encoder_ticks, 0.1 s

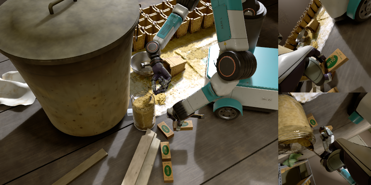R joints 44 -2 -70 59 98 -47 137, 346 295 248, 13 99 1, -80 11 -59, 0, tips 15 41 121, 23 54 121, 6 55 122, -8 29 64, -17 31 56. L joints -3 46 -24 78 101 -27 -120, 238 343 86, 8 15 -98, -25 96 13, 36, tips 15 -19 122, 24 -71 123, 6 -71 122, -8 -28 65, -16 -31 57. Torso joints 5. Camera 182 1194 1204, 18 -66 -72, -98 -22 -4
2550,2024,1249,2724,3162,1519,3609,0,15,41,121,23,54,121,6,55,122,-8,29,64,-17,31,56,2015,2574,1769,2933,3200,1746,683,36,15,-19,122,24,-71,123,6,-71,122,-8,-28,65,-16,-31,57,5

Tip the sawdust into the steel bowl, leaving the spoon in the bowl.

2574,2014,1229,2668,3303,1502,3588,0,17,52,116,22,49,119,6,51,120,-8,29,63,-17,31,57,2015,2573,1770,2931,3201,1745,681,22,16,-30,119,23,-63,122,6,-67,121,-8,-28,63,-16,-31,57,6
